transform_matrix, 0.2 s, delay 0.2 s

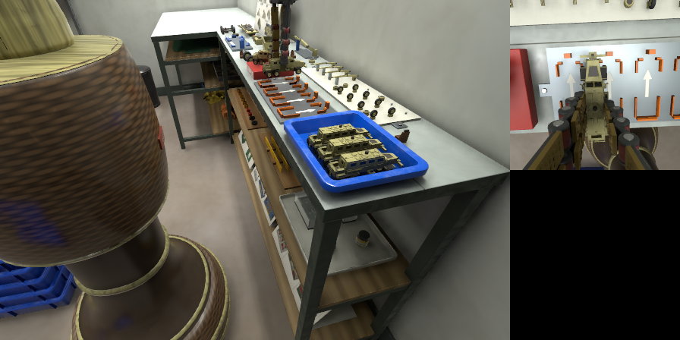R 528 170 875, 0 -1 -100, -1 -100 1, 21. Base. Camera 303 -500 1052, 16 77 -62, 97 -23 -4
matrix: 1.000 -0.008 0.001 0.528 -0.008 -1.000 -0.015 0.170 0.001 0.015 -1.000 0.875; gripper: 0.021
base: 0.000 0.000 0.000

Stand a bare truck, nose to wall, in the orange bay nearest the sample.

matrix: 1.000 -0.008 0.001 0.528 -0.008 -1.000 -0.004 0.209 0.001 0.004 -1.000 0.858; gripper: 0.017
